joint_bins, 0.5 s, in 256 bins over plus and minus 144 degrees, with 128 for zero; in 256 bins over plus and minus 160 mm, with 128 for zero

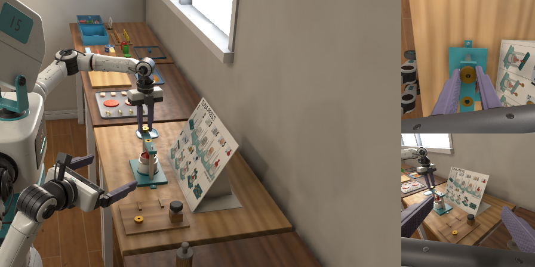R joints -1 55 53 133 -59 76 -2, 346 -249 1255, 56 80 -23, 77 -60 -21, 128. L joints 116 66 -113 87 -80 91 127, 472 440 1027, 0 0 -100, 95 31 0, 29. Torso joints 394. Base. Camera 368 -1322 1926, 16 87 -46, 99 -15 6

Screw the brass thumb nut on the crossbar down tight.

128 128 128 128 128 128 128 255 126 128 130 128 127 129 75 0 129 128 128 128
